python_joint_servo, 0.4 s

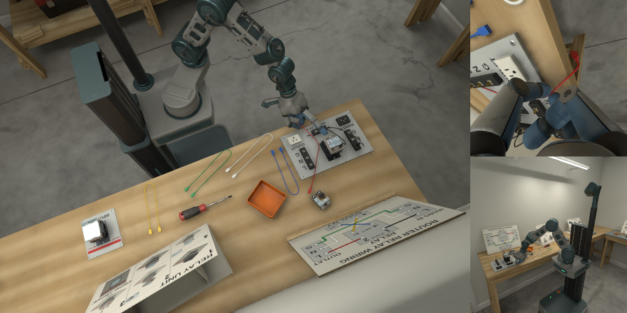R joints -47 96 25 112 8 19 -77, 449 -260 890, 17 -39 -91, 91 41 0, 1, tips 0 -8 157, -24 0 99, 0 12 156, -126 0 136. Torso joints 574. Base. Camera 77 -739 1996, 8 38 -92, 93 -37 -7
arm.servo_j([-0.828, 1.680, 0.429, 1.953, 0.134, 0.336, -1.344])
arm.gripper.move(0.001)
arm.move_thumb(0.000, -0.008, 0.157)
arm.move_index(-0.024, 0.000, 0.099)
arm.move_middle(0.000, 0.012, 0.156)
arm.move_ring(-0.126, 0.000, 0.136)
torso.move(0.574)
base.move(0.000, 0.000, 0.000)

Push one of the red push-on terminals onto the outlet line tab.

arm.servo_j([-0.885, 1.713, 0.395, 2.038, 0.148, 0.279, -1.311])
arm.gripper.move(0.000)
arm.move_thumb(0.000, -0.008, 0.156)
arm.move_index(-0.023, 0.000, 0.099)
arm.move_middle(0.000, 0.008, 0.154)
